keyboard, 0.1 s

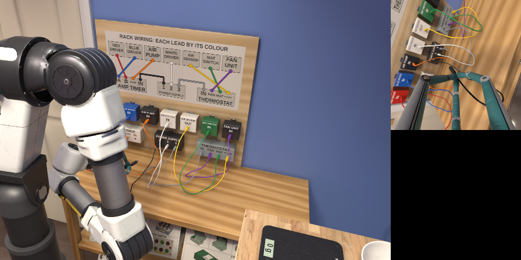R -228 738 987, 43 59 68, -33 81 -49, 0, tips 0 -1 198, 5 4 200, -4 4 200. Base. Camera 1629, 2 50 87, 100 -4 0

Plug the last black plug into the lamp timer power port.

> a5 f5 w24 q3 z56
